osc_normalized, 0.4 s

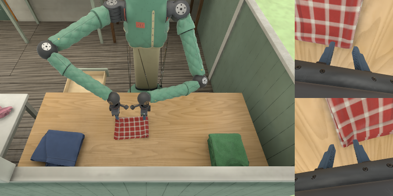R 682 -216 883, 4 2 -100, 100 -1 4, 44. L 686 -15 885, 6 1 -100, -100 2 -6, 44. Base. Camera 1388 1 2116, -57 0 -82, 0 100 1

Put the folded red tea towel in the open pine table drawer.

[0.013, 0.005, -0.009, -0.029, -0.013, 0.087, 0.19, -0.057, 0.017, -0.019, -0.019, -0.017, 0.086, 0.21, 0.000, 0.000, 0.000]
